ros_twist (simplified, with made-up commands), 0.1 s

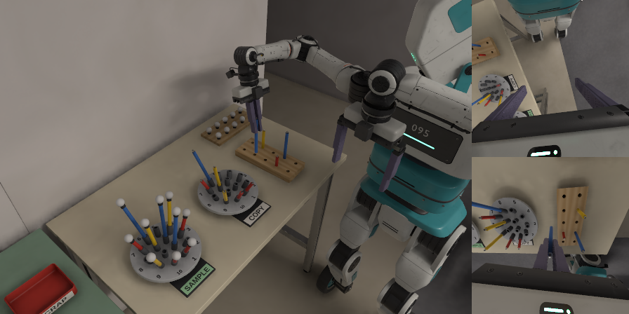R 291 -478 200, 3 28 -96, -100 3 -2, 11. L 372 -29 356, 0 0 -100, 0 100 0, 128. Base. Camera 1049 285 988, -50 -57 -65, -75 66 0

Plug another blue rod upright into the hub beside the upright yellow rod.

right_twist: {linear: {x: 0.235, y: 0.008, z: 0.008}, angular: {x: 0.12, y: -0.07, z: -0.45}}
right_gripper: {position: 0.000}
left_twist: {linear: {x: 0.000, y: 0.000, z: 0.000}, angular: {x: 0.00, y: 0.00, z: 0.00}}
left_gripper: {position: 0.128}
cmd_vel: {linear: {x: 0.000, y: 0.000}, angular: {z: 0.00}}
